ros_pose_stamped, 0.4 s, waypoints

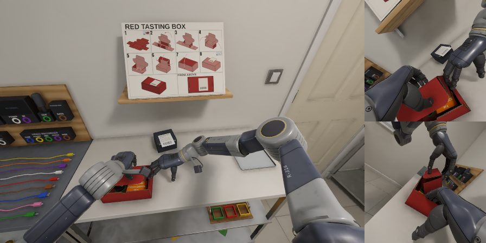R 515 34 885, -9 37 -92, 1 93 37, 96, tips 15 -9 124, 21 102 125, 4 103 125, -13 102 122, -28 100 105. L 502 146 976, 22 -1 -98, -98 2 -22, 40, tips 15 -19 125, 21 -73 125, 4 -74 125, -13 -73 122, -27 -76 109. Base. Head -7 36. Camera 115 -11 1477, 81 -10 -58, -12 -99 0
right_pose: {position: {x: 0.5145, y: 0.0343, z: 0.8855}, orientation: {x: 0.004, y: -0.981, z: -0.189, w: 0.046}}
right_gripper: {position: 0.0960}
right_thumb: {thumb_x: 0.0153, thumb_y: -0.0086, thumb_z: 0.1241}
right_index: {index_x: 0.0207, index_y: 0.1019, index_z: 0.1255}
right_middle: {middle_x: 0.0037, middle_y: 0.1029, middle_z: 0.1249}
right_ring: {ring_x: -0.0129, ring_y: 0.1018, ring_z: 0.1220}
right_little: {little_x: -0.0277, little_y: 0.0998, little_z: 0.1047}
left_pose: {position: {x: 0.5016, y: 0.1458, z: 0.9765}, orientation: {x: -0.696, y: 0.709, z: -0.081, w: 0.076}}
left_gripper: {position: 0.0397}
left_thumb: {thumb_x: 0.0146, thumb_y: -0.0187, thumb_z: 0.1248}
left_index: {index_x: 0.0209, index_y: -0.0733, index_z: 0.1253}
left_middle: {middle_x: 0.0041, middle_y: -0.0736, middle_z: 0.1250}
left_ring: {ring_x: -0.0127, ring_y: -0.0735, ring_z: 0.1219}
left_little: {little_x: -0.0272, little_y: -0.0757, little_z: 0.1094}
base: {forward: 0.0000, left: 0.0000, turn_left: 0.000}
head: {pan: -0.120, tilt: 0.621}

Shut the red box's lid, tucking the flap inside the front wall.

right_pose: {position: {x: 0.5126, y: 0.0284, z: 0.8638}, orientation: {x: 0.001, y: -0.988, z: -0.149, w: 0.052}}
right_gripper: {position: 0.0810}
right_thumb: {thumb_x: 0.0153, thumb_y: -0.0086, thumb_z: 0.1242}
right_index: {index_x: 0.0203, index_y: 0.0899, index_z: 0.1279}
right_middle: {middle_x: 0.0030, middle_y: 0.0831, middle_z: 0.1269}
right_ring: {ring_x: -0.0119, ring_y: 0.0958, ring_z: 0.1230}
right_little: {little_x: -0.0282, little_y: 0.1015, little_z: 0.1036}
left_pose: {position: {x: 0.5003, y: 0.1466, z: 0.9573}, orientation: {x: -0.688, y: 0.702, z: -0.129, w: 0.129}}
left_gripper: {position: 0.0377}
left_thumb: {thumb_x: 0.0156, thumb_y: -0.0208, thumb_z: 0.1238}
left_index: {index_x: 0.0209, index_y: -0.0738, index_z: 0.1254}
left_middle: {middle_x: 0.0041, middle_y: -0.0742, middle_z: 0.1255}
left_ring: {ring_x: -0.0127, ring_y: -0.0734, ring_z: 0.1220}
left_little: {little_x: -0.0280, little_y: -0.0754, little_z: 0.1094}
base: {forward: -0.0001, left: -0.0001, turn_left: 0.000}
